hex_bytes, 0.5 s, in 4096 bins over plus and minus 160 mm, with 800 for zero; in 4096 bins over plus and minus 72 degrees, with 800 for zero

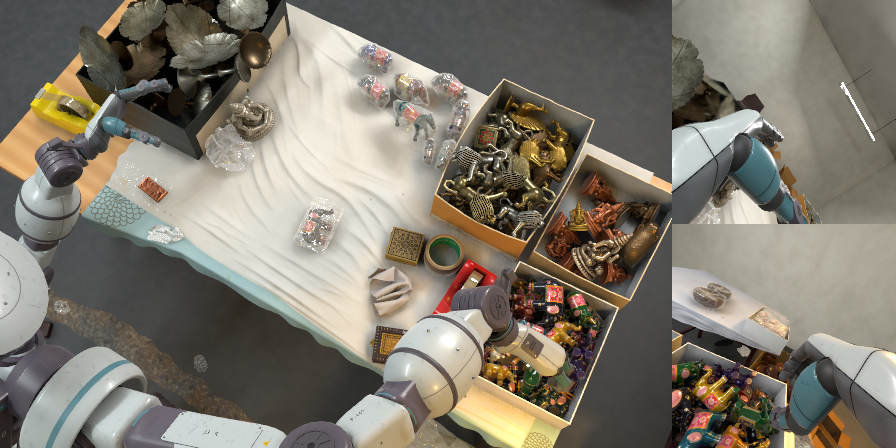R 364 1487 302, 20 98 -8, 78 -21 -59, 47, tips 21 24 153, 30 91 155, 6 92 154. L -456 1368 855, 100 -5 -5, -4 6 -100, 119, tips 21 13 152, 30 -130 154, 6 -130 154. Camera 1680, -4 92 39, 100 4 0

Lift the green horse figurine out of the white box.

78F748BBD7FA7E87FBA2E7FF8158008007F37FE8007D97FF8007FF7FF800800800000800800800800800800800800800
